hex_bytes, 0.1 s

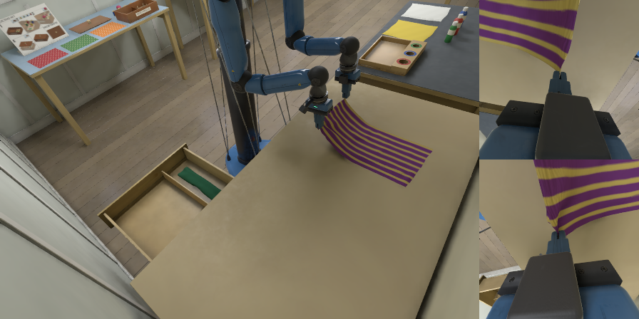R 238 786 871, 10 99 -6, 76 -11 -64, 2. L 393 787 1056, 7 99 -9, -73 12 68, 2. Base. Camera 1698, -9 74 67, 99 13 0

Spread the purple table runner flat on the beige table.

7F77288CD9317E17FFF458078D28D36B38097FBFFF800800800
